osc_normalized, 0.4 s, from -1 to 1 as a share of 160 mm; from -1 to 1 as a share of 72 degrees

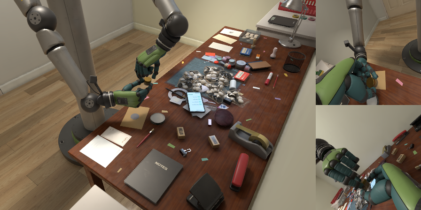R 563 59 124, -22 97 6, 98 21 2, 12, tips 19 28 125, 15 66 125, 7 45 62, -10 43 56, -22 42 51. L 561 67 151, 0 0 -100, 37 93 0, 20, tips 15 -23 124, 15 -71 125, 6 -44 74, -10 -40 66, -21 -39 59. Camera 1168 -361 648, -59 47 -65, 62 79 0

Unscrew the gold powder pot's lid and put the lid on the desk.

[-0.003, -0.001, -0.001, 0.000, 0.000, 0.000, 1.00, -0.010, 0.001, 0.000, 0.000, 0.000, 0.000, 0.000, 0.000, 0.000, 0.000, 0.000, 0.000, 0.000, 0.000, 0.000, 0.000, 0.001, -0.040, 0.000, 0.000, 0.000, 0.54, 0.000, 0.021, 0.007, 0.000, -0.022, 0.007, 0.000, 0.000, 0.000, 0.000, 0.000, 0.000, 0.000, 0.000, 0.000]
